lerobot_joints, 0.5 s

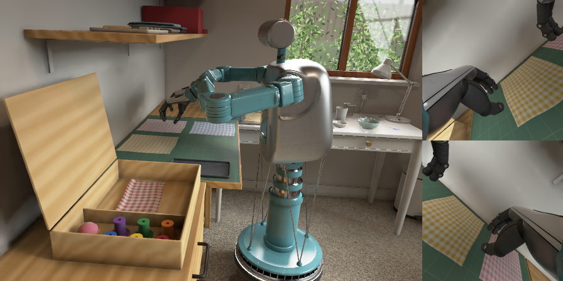R joints 95 33 -87 114 34 -83 82, 578 -94 152, 26 0 -97, 97 1 26, 33, tips 15 23 124, 24 71 125, 7 71 125. L joints 89 33 -80 115 31 -88 79, 576 98 153, 26 0 -97, -97 -1 -26, 33, tips 15 -23 124, 24 -71 125, 7 -71 125. Torso joints 237. Base. Camera 317 1465 532, 5 -94 -32, -100 -6 4
{"right_j1.pos": 94.8, "right_j2.pos": 33.3, "right_j3.pos": -87.0, "right_j4.pos": 114.2, "right_j5.pos": 33.9, "right_j6.pos": -83.1, "right_j7.pos": 82.4, "right_grip.pos": 34, "right_thumb_x.pos": 14.9, "right_thumb_y.pos": 22.9, "right_thumb_z.pos": 124.2, "right_index_x.pos": 23.8, "right_index_y.pos": 70.7, "right_index_z.pos": 125.3, "right_middle_x.pos": 6.6, "right_middle_y.pos": 71.0, "right_middle_z.pos": 125.3, "left_j1.pos": 88.8, "left_j2.pos": 32.7, "left_j3.pos": -80.1, "left_j4.pos": 114.8, "left_j5.pos": 31.0, "left_j6.pos": -87.6, "left_j7.pos": 79.1, "left_grip.pos": 34, "left_thumb_x.pos": 15.0, "left_thumb_y.pos": -22.6, "left_thumb_z.pos": 124.4, "left_index_x.pos": 24.2, "left_index_y.pos": -70.5, "left_index_z.pos": 125.4, "left_middle_x.pos": 6.5, "left_middle_y.pos": -70.6, "left_middle_z.pos": 125.3, "t1.pos": 236.8, "forward.pos": 0.0, "left.pos": 0.0, "turn_left.pos": 0.0}

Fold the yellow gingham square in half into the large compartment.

{"right_j1.pos": 93.9, "right_j2.pos": 31.9, "right_j3.pos": -87.0, "right_j4.pos": 108.9, "right_j5.pos": 35.3, "right_j6.pos": -80.1, "right_j7.pos": 79.9, "right_grip.pos": 50, "right_thumb_x.pos": 14.9, "right_thumb_y.pos": 14.9, "right_thumb_z.pos": 124.2, "right_index_x.pos": 23.8, "right_index_y.pos": 78.7, "right_index_z.pos": 125.3, "right_middle_x.pos": 6.6, "right_middle_y.pos": 78.0, "right_middle_z.pos": 125.3, "left_j1.pos": 88.1, "left_j2.pos": 31.8, "left_j3.pos": -80.0, "left_j4.pos": 109.7, "left_j5.pos": 32.3, "left_j6.pos": -84.4, "left_j7.pos": 76.7, "left_grip.pos": 50, "left_thumb_x.pos": 15.0, "left_thumb_y.pos": -15.6, "left_thumb_z.pos": 124.4, "left_index_x.pos": 24.2, "left_index_y.pos": -78.5, "left_index_z.pos": 125.4, "left_middle_x.pos": 6.5, "left_middle_y.pos": -78.6, "left_middle_z.pos": 125.3, "t1.pos": 236.8, "forward.pos": 0.0, "left.pos": 0.0, "turn_left.pos": 0.0}
